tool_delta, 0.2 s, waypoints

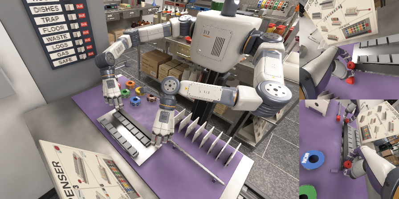R -146 508 550, 0 100 1, 36 1 -93, 32, tips 15 23 124, 24 71 125, 7 70 125, -10 40 65, -21 39 59. L 50 507 349, -1 100 0, 23 0 97, 32, tips 15 -23 125, 23 -71 125, 7 -70 125, -10 -40 66, -22 -39 60. Base. Camera 568, 2 65 76, 100 -4 0

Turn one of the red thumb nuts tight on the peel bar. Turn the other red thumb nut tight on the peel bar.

R500501500500500448501t500500500i500500500m500500500r500500501l500500500 L500499500500499448501t500500500i500500500m500500500r500500500l501500500 B500500500
